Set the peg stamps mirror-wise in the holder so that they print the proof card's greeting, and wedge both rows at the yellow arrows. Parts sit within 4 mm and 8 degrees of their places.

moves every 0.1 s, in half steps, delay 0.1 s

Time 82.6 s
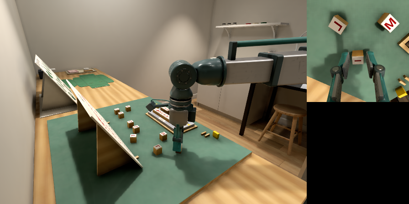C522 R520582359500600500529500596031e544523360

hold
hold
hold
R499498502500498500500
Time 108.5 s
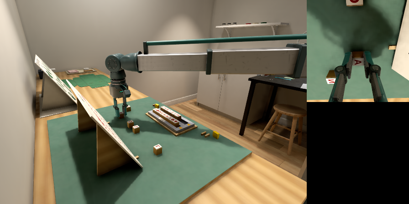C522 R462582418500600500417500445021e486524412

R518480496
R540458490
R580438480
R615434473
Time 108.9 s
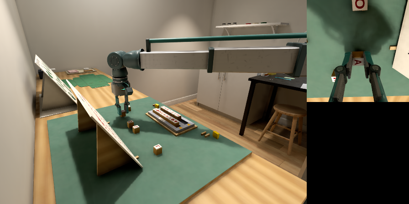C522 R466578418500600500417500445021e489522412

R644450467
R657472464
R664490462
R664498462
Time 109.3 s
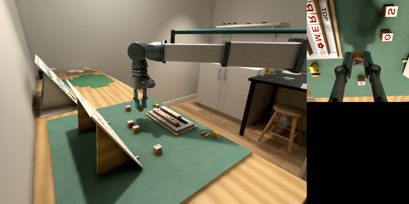C522 R492570411500600500417500445021e517514405

R664500462
R662500461
R646500465
R624502472
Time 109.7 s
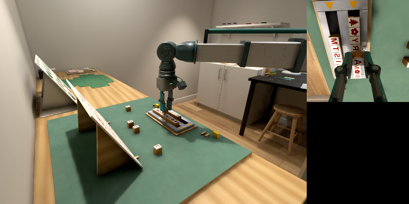C522 R516570406500600500417500445021e537514400

R586514480
R549526488
R522532496
R507532498
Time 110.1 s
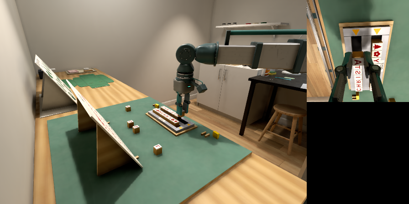C522 R530573403500600500417500445021e554515396

R502522501
hold
hold
hold
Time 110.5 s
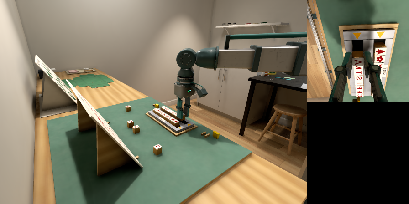C522 R531576403500600500417500445021e555519396

hold
R500502500
R497504503
R496506505
R496510505
R497512503
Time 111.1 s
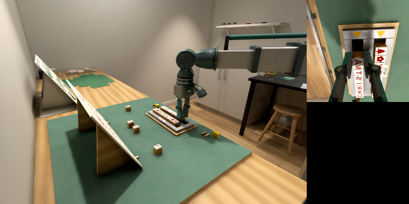C522 R530577403500600500417500445021e554519396

R497514503
R497514503
R499512504
R499508502500500500511
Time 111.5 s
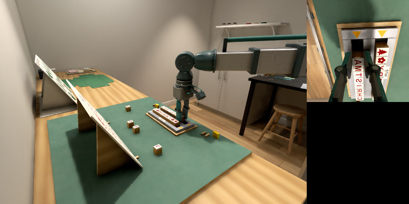C522 R530580404500600500417500445021e554522397

hold
hold
hold
hold
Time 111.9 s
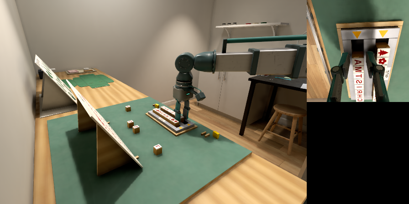C522 R530580404500600500417500445032e554522397

hold
R500480500
R496462499
R483450493
R462454486
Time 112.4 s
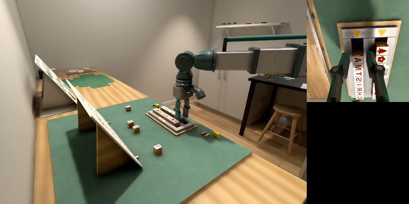C522 R530578404500600500417500445032e554520397

R422468473
R388484461
R360494451
R347502446
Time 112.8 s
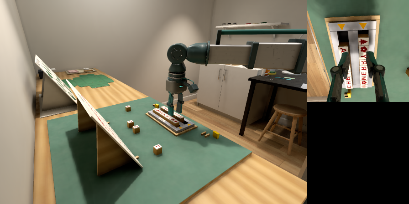C522 R516571399500600500417500445032e537515392

R345512445
R353526447
R381532457
R415532469
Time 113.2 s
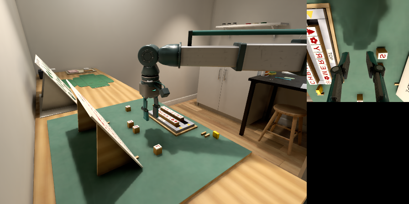C522 R494573391501600500417501445032e518516387

R453522483
hold
hold
hold
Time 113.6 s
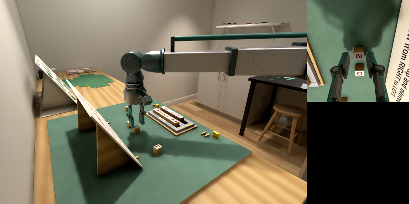C522 R483577387500600500417500445032e508520384

hold
R500512500
R500524500
R500530500
R498526499500500500480
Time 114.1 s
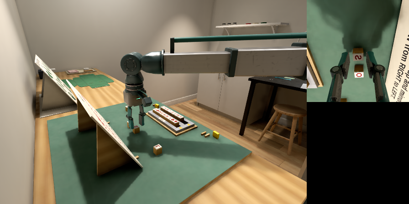C522 R483579387500600500417500445032e508521384

R500516500
hold
R500502500
hold
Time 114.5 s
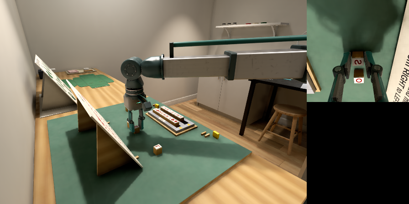C522 R483582387500600500417500445022e508524384

hold
R502498501
R517478505
R541456509
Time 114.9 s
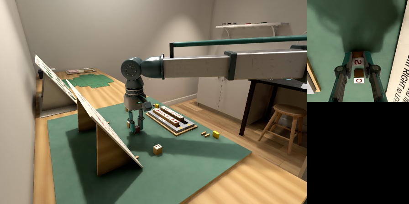C522 R483582387500600500417500445021e508523384

R584434519
R621428527
R650446535
R664468536
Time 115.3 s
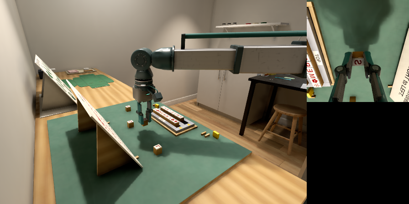C522 R497572391500600500417500445021e525514387

R666490537
R658500535
R627516528
R592530521
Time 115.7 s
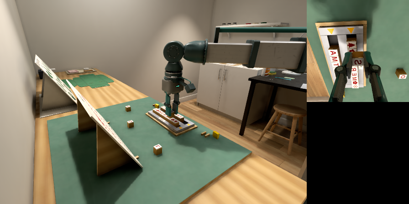C522 R524570397500600500417500445021e551514391

R551538512
R524536504
R508526500
hold
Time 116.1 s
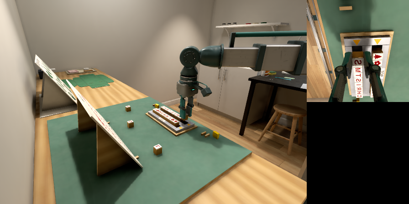C522 R533575399500600500417500445021e557518392

hold
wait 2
R499500502
R497504503
R496506505
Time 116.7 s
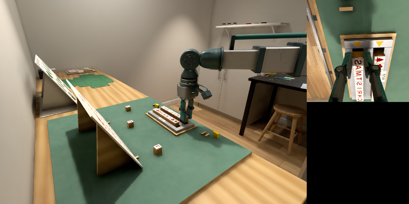C522 R533577399500600500417500445021e557519392

R496510505
R496512505
R497514503
R497514503
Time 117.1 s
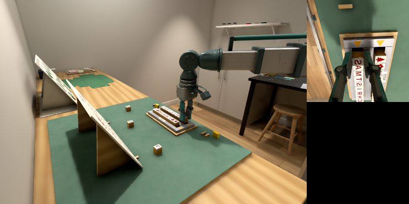C522 R533578400500600500417500445021e557520393

R497512503
R499508502500500500511
R499504502
hold
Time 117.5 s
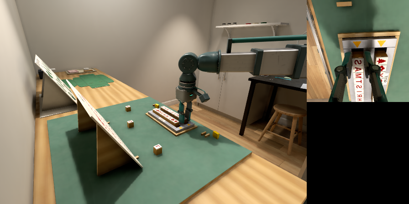C522 R532580400500600500417500445021e556522393

hold
hold
hold
R497478503500504500500
R493458511500512500500
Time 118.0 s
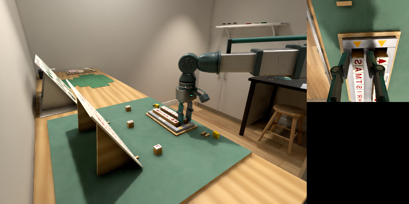C522 R532580400500600500417500445032e556522394

R480442536500534500500
R464440565500560500500
R445456597500590500500
R433476618500612500500
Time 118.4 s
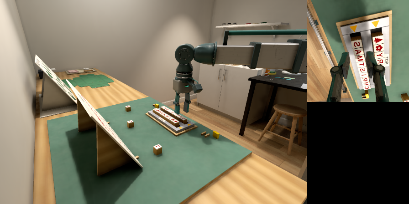C522 R527570409500600500404500471032e551514401

R424494633500624500500
R423504637500630500500
R424520635500628500500
R428536628500622500500
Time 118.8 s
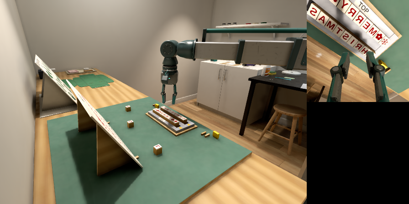C522 R516570428500600499406500533032e541513416

R443544603502598501500
R459540574502570501500
R478526542502540501500
hold
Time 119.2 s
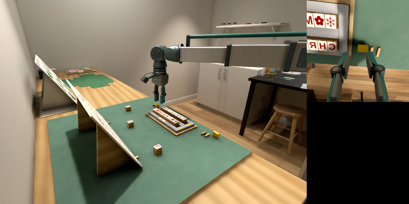C522 R506577445500600500438500578032e529519435

hold
R499502502500502500500
hold
hold
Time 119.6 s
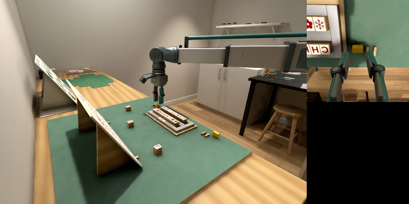C522 R506577446500600500440500580032e529520435

R499512498500502500500
R499524498500504500500
R500530500
R500526500500502500480
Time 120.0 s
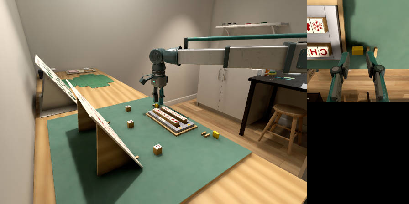C522 R506580446500600500441500581032e528522435

R500516500
hold
hold
hold
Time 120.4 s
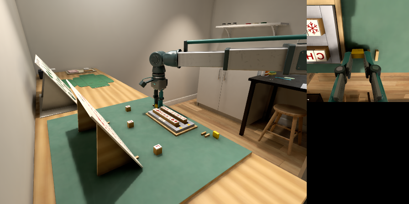C522 R506582446500600500442500581021e528524435

hold
R500498500
R501480496500504500500
R506458487500510500500
R515438461500532500500
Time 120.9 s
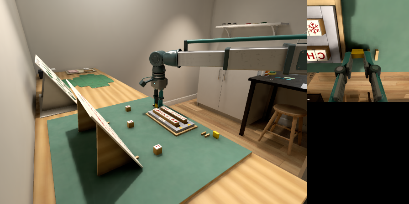C522 R506581446500600500443500582021e528523435

R526432428500558500500
R538450392500586500500
R546472368500606500500
R553492353500616500500
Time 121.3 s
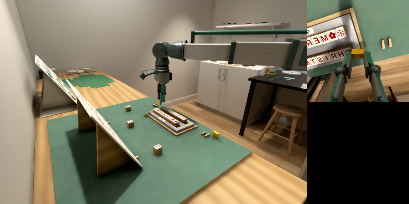C522 R511571430500600500482500598021e535514420

R554498349500622500500
R556500347498624499500
R555500351498622499500
R549500364498612499500
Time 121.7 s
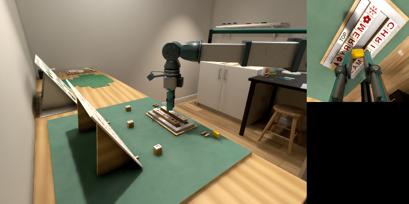C522 R520570405500600501549500587021e545514398

R542502385498596499500
R528512421498566499500
R516524455500540500500
R506532479
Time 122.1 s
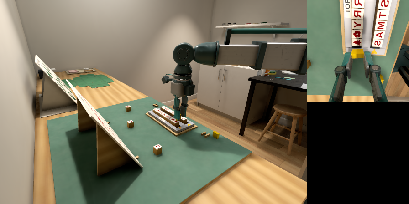C522 R526571390500600500580500560021e550514386

R502532492
R501524498
hold
hold
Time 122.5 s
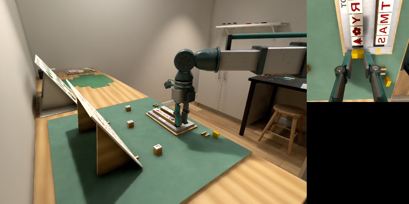C522 R526576389500600500583500555021e551518384

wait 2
R499502502
R496504505
R496508507
R494510509
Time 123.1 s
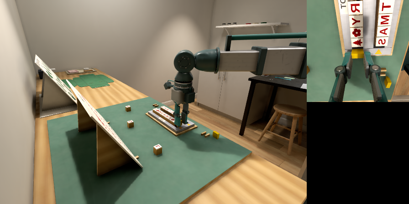C522 R526577389500600500583500555021e551519384

R496512505
R497512503
R499514502
R499514502
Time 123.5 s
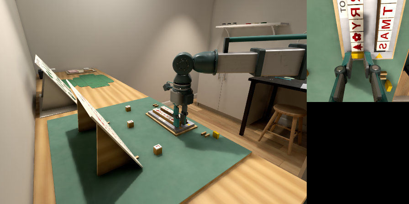C522 R525579390500600500583500555021e550521385

R500510500
R500506500500500500511
hold
hold
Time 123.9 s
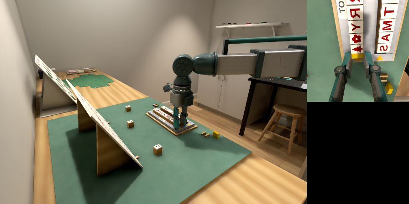C522 R525581390500600500583500555030e550522385

hold
hold
hold
R498484499
R500470500
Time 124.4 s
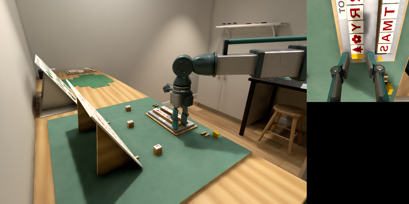C522 R525581390500600500583500555032e550522385

R502466499500496500500
R509474496500490500500
R527486491500468500500
R548494484500442500500
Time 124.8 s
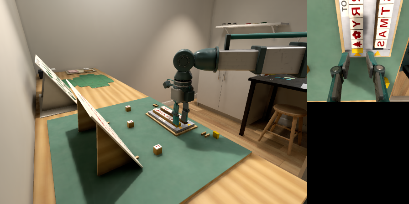C522 R526576390500600500581500558032e550518385

R573498476498412499500
R589500470498392499500
R598500469500380500500
R602500468500374500500
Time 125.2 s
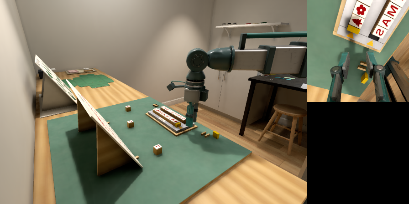C522 R538575386500600500544500590032e560518382

R600502469500376500500
R595506470500382500500
R577510475500406500500
R555512482500432500500
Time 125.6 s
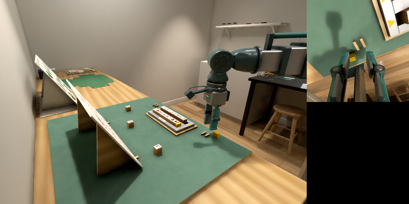C522 R554576381500600500476500597032e577518377

R530510489501460498500
R514506495
hold
hold
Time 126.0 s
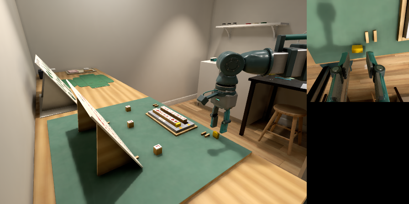C522 R560577379500600500454500589032e584519375

hold
R500512500
R500524500
R500530500
R500526500499500502480
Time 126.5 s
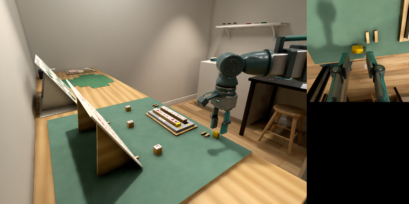C522 R560579379500600500454500589032e584521375

R500516500
hold
hold
hold
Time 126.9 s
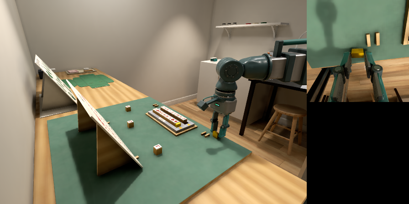C522 R560582379500600500454500589022e585523375

hold
R498498499500502500500
R493482504500512500500
R485466510500528500500
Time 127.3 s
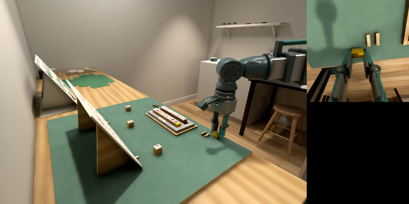C522 R560582379499600500454500589021e585523375

R469460521500554500500
R455468529499578498500
R444480537500596500500
R439490539500606500500
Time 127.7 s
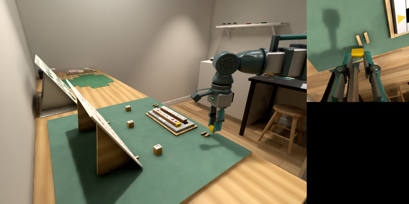C522 R556577382500600500478500598021e580519377

R437496543500610500500
R437500543500612500500
R437502541500610500500
R442502538500604500500
